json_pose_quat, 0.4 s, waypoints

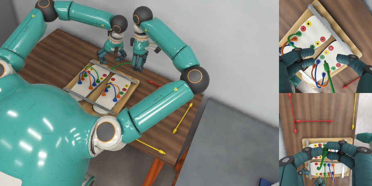R 445 -175 1023, -4 -15 -99, -100 -4 5, 5, tips 0 -13 129, 12 10 131, -12 9 130. L 500 -3 922, 3 12 -99, 70 -72 -7, 43, tips 0 30 130, 12 -29 131, -12 -29 131. Base. Camera -280 -398 1752, 62 17 -76, 43 -89 15
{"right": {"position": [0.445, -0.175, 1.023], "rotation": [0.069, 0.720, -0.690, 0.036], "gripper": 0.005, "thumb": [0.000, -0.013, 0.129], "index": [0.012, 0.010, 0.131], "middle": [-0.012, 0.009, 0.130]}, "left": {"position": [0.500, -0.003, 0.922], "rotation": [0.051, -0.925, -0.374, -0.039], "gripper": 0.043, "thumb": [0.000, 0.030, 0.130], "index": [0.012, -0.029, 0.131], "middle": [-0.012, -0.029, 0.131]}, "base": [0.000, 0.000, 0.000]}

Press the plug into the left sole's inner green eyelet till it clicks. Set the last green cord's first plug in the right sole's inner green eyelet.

{"right": {"position": [0.447, -0.170, 1.019], "rotation": [0.068, 0.720, -0.690, 0.035], "gripper": 0.000, "thumb": [0.000, -0.008, 0.127], "index": [0.012, 0.005, 0.128], "middle": [-0.012, 0.003, 0.127]}, "left": {"position": [0.502, -0.003, 0.921], "rotation": [0.056, -0.887, -0.456, -0.048], "middle": [-0.012, -0.030, 0.131]}, "base": [0.001, -0.001, 0.000]}
